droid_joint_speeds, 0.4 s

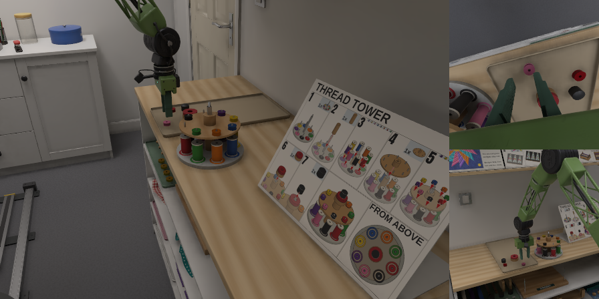R joints -11 40 108 0 32 14, 807 143 869, 0 0 -100, 4 100 0, 36. Torso joints 597. Base. Camera 535 -995 1369, 34 81 -48, 92 -39 0

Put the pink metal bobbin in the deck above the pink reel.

[-0.04, 0.04, 0.00, 0.00, -0.05, 0.04, 0.66, 0.000, 0.000, 0.000, 0.000]
